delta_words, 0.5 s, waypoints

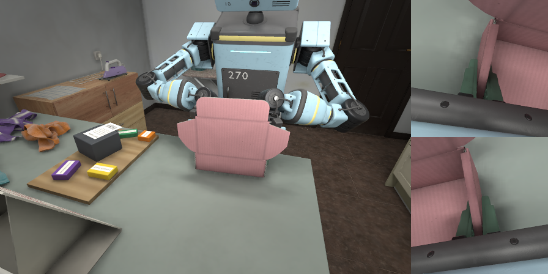R -22 428 631, -12 82 -56, -98 0 20, 9. L 197 423 580, -8 91 -40, -98 1 21, 8. Base. Camera 1305, 0 49 87, 100 1 0

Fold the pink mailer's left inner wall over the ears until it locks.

R down 13 away 1 tipaway 0 close 1 L left 2 down 6 near 1 tipnear 7 tipleft 2 open 1 B500500500
